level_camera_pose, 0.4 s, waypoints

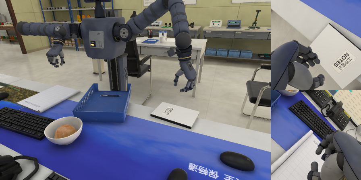R -476 318 1010, 1 100 0, -25 0 -97, 9, tips 17 30 106, 18 64 107, 6 43 74, -10 40 66, -21 39 59. L 207 365 777, -31 89 33, -65 -45 62, 27, tips 16 -27 123, 21 -68 125, 4 -71 125, -12 -72 122, -28 -74 109. Camera 510, -1 44 90, 100 3 0
R381579503501600500475500403009t500500500i500500500m500500500r500500500l500500500 L552591444469589533435455562027t500500500i500500500m500500500r500500500l500500500

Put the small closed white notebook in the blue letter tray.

R381579503500600500475500403009l500500499 L555594448439577520426436522034t499505501i500497501
